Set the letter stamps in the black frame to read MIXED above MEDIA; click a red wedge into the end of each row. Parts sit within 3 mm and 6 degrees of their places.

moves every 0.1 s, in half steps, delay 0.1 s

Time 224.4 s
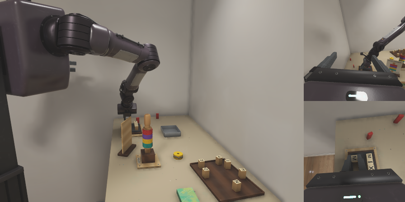C513 R460602563491580560599500515019e495505465 L392519547595507530528524407110e300548464

hold
hold
R503498496
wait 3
R500500498
R500504498
R500508500
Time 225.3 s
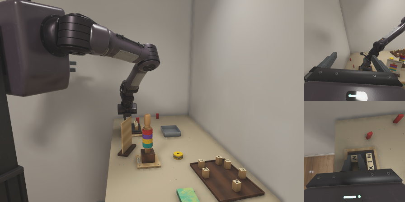C513 R460603563491580560599500515019e495505465 L392519547595507530528524407110e300548464

R502510500
R500508498
R500508498
R502510498
R500510498
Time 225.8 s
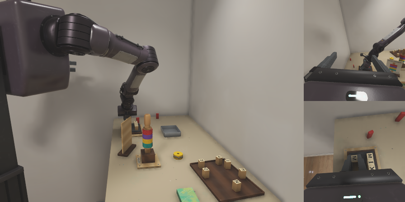C513 R460606564491580560599500515019e494507465 L392519547595507530528524407110e300548464

R500508498
R500508500
R500506502
R500504502
hold
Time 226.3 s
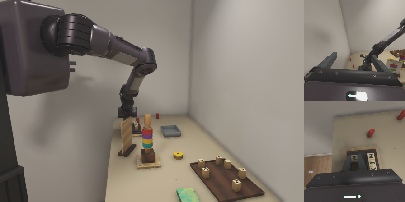C513 R460608564491580560599500515019e492509466 L392519547595507530528524407110e300548464

hold
hold
R500500498500500500510
hold
hold
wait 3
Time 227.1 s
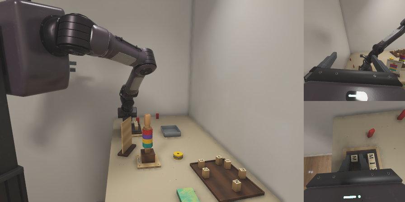C513 R460609565491580560599500515029e492509466 L392519547595507530528524407110e300548464

R501490496
R503476496
R507458495
R512442486
R529436466500506500500
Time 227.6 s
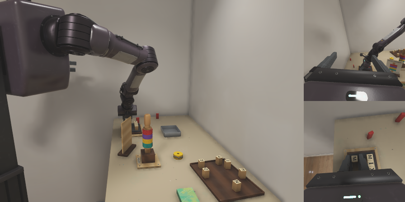C513 R460604564491580560599500515029e494506465 L392519547595507530528524407110e300548464

R553438443500516500500e555454453
R571444426500524500500
R579452415500528500500
R584462409500532500500
R586470407500536500500
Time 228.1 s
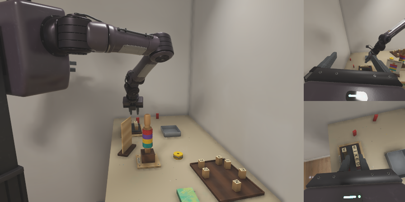C513 R475588548501580561600500499029e509495449 L392519547595507530528524407110e300548464

R588474406498536500500
R589478404498536500500e531480414
R588482406500536500500
R590484406500534500500
R591488404500534500500
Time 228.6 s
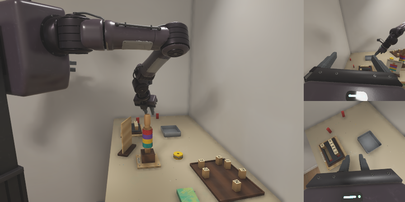C513 R499581523521580557594500466029e519490424 L392519547595507530528524407110e300548464

R589490404500536500500
R589492404498536500500
R589494404498536500500
R588496406500536500500
R589500404500534498500
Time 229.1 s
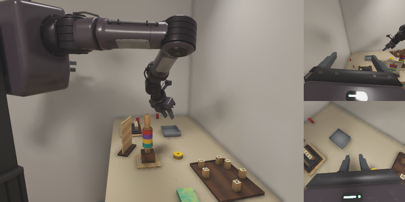C513 R524578496538580546577500436029e519489397 L392519547595507530528524407110e300548464

R589502404500534498500
R589504404500536500500
R589506404500536500500
R587510405498534500500
R586512407498534500500e483504467
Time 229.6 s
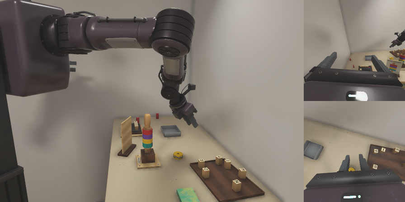C513 R548580470551580531552500415029e513489378 L392519547595507530528524407110e300548464

R586516407500536500500
R584520407500536498500
R583528405498536500500
R579536413500532500500
R574544420500526498500
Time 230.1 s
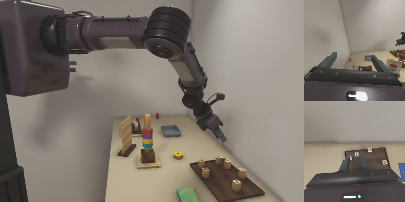C513 R573585444559580512520500402029e510489373 L392519547595507530528524407110e300548464

R558548436500516498500
R534550460500508500500
R513544482
R501534494
R496524499
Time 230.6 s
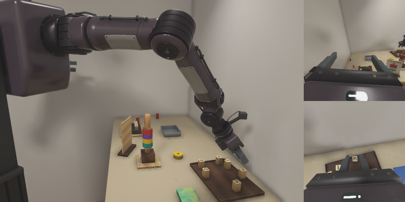C513 R586599429560580504506500400029e513490380 L392519547595507530528524407110e300548464

R496516499
R498508500
R498502500
hold
hold
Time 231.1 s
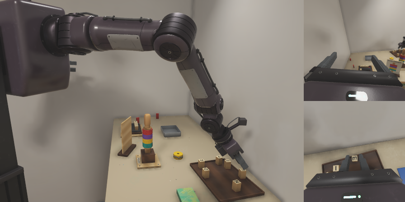C513 R586604429560580504507500400029e515491384 L392519547595507530528524407110e300548464

hold
hold
hold
R496496499
R494496501
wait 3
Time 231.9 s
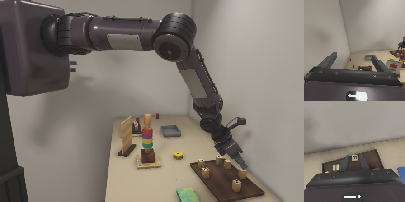C513 R586603429560580504507500400029e515491383 L392519547595507530528524407110e300548464

R498504500
R500512500
R498520500500500498500
R498524500
R498518498
R498512500
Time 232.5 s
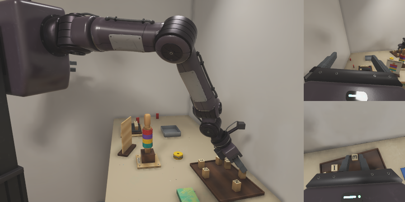C513 R586608429560580504507500400029e516493387 L392519547595507530528524407110e300548464

hold
hold
hold
R498498500500500500471
hold
hold
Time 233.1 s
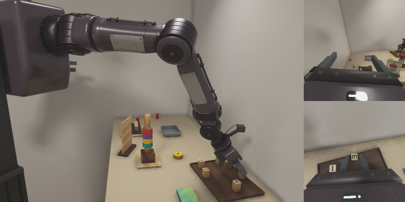C513 R586610429560580504507500400029e516493389 L392519547595507530528524407110e300548464

hold
R496496499
hold
hold
hold
R498484500
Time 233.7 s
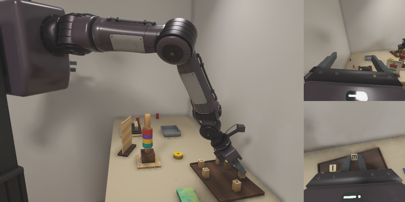C513 R586610429560580504507500400019e516493389 L392519547595507530528524407110e300548464

R498466500
R496444499
R489428506500498500500
R470426526500494500500
R451434547500488500500
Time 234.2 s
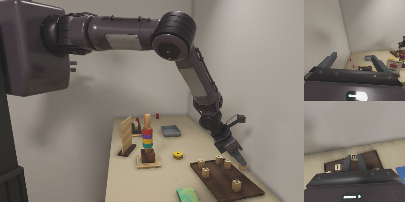C513 R585599430560580504507500400019e513490380 L392519547595507530528524407110e300548464

R431442569500478500500
R417450581500468500500
R413460586500464500500
R410466588500464500500
R408472590500464500500
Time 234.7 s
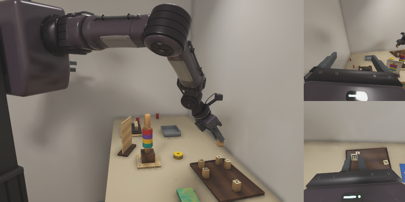C513 R566584449558580518530500405019e509488373 L392519547595507530528524407110e300548465

R406476591502464500500
R408480592502464500500
R406484591500464500500
R406486589500464500500
R408488590500464500500
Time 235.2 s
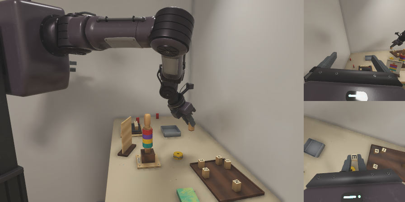C513 R541578475548580537561500420019e513489380 L392519547595507530528524407110e300548464

R406492591500464502500
R406494591500464502500e521506580
R406496591502464500500e516502585
R408498592502464500500e514504587
R406504591500462500500e509506594
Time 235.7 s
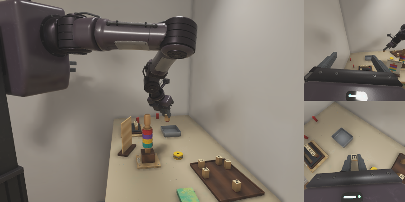C513 R516576501533580551584500446019e519491399 L392519547595507530528524407110e300548464

R406506589500462500500
R408508590500464500500
R408510590500464500500
R408514588502464500500
R408518588502464500500e470514597
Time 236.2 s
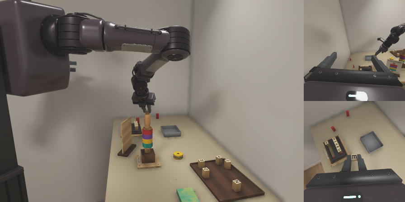C513 R491579527513580558598500478019e518494426 L392519547595507531528524407110e300548464

R411526586500464500500e461514599
R413532584500466500500e454520594
R421544573502472502500e450530582
R434552563502480502500
R458556538500488500500
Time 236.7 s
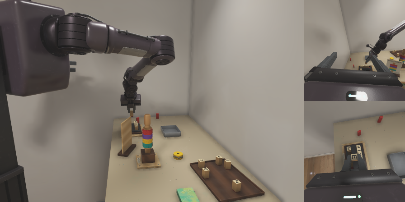C513 R467587551494580560599500510019e508499451 L392519547595507531528524407110e300548464

R481552517
R497542504
R503532496
R503520494
R501512496
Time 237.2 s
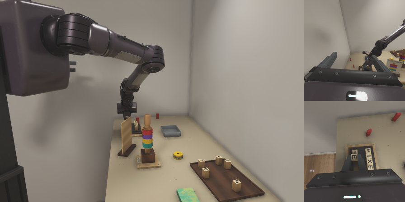C513 R460601557490580559599500516019e500507459 L392519547595507530528524407110e300548464

R500506498
hold
hold
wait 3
R505498497
hold
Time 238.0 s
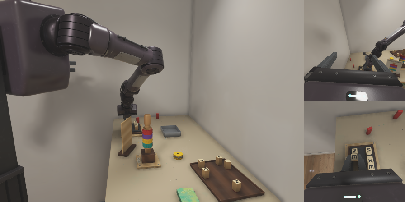C513 R460603557491580559599500516019e499508459 L392519547595507530528524407110e300548464

R503498496
hold
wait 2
R498502498502500500500
R498506500
R498510500
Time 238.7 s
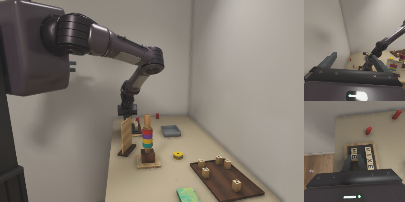C513 R461603557491580560599500516019e500508458 L392519547595507530528524407110e300548464

R500510500
R500508498
R500508498
R500508498
R500508500
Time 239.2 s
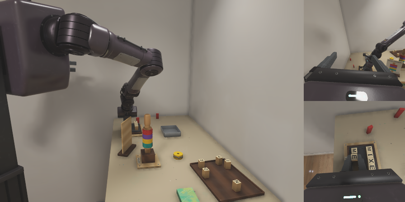C513 R461606558491580560599500515019e498510459 L392519547595507530528524407110e300548464

R500508500
R500508500
R500506500
R500504502
hold
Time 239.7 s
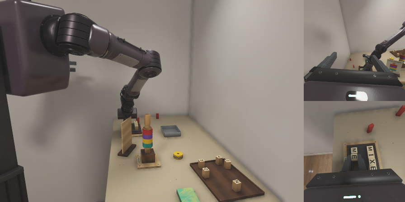C513 R460608558491580560599500516019e497511460 L392519547595507530528524407110e300548464

hold
R500500498500500500510
hold
hold
hold
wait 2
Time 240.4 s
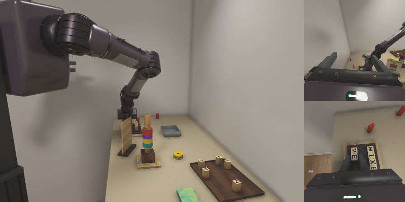C513 R460609559491580560599500516029e496512460 L392519547595507530528524407110e300548464

R503494496
R503482496
R503470496
R511460496
R525454492
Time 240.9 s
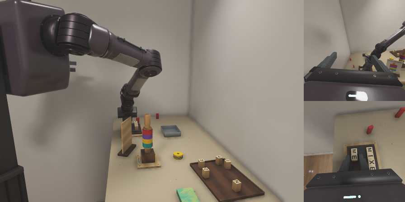C513 R461606558491580560599500516029e498510460 L392519547595507530528524407110e300548464

R555456480
R584462466
R604468452
R609476443e546468434
R610482437
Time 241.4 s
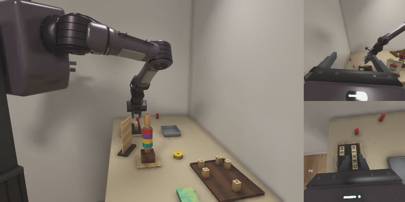C513 R478595552491580560599500515029e509502448 L392519547595507530528524407110e300548464

R607482435
R602484426
R596488421500502500500
R591490418498516500500
R583492419496532499500
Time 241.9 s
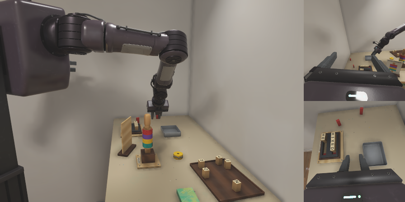C513 R507591532491580560599500515029e518495426 L392519547595507530528524407110e300548464

R567494429494546499500
R553496439492556501500e503490468
R545496444490562501500
R540496445490562503500
R541496443492562503500
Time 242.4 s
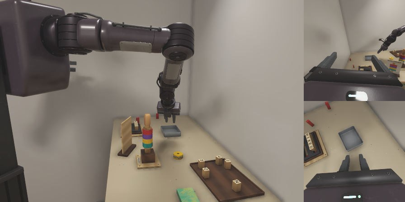C513 R525589513516583553596500470029e520493411 L392519547595507530528524407110e300548464

R541496439492562503500
R538498437493562505500
R536498436493560507500
R534500436493560507500
R532500436495562507500
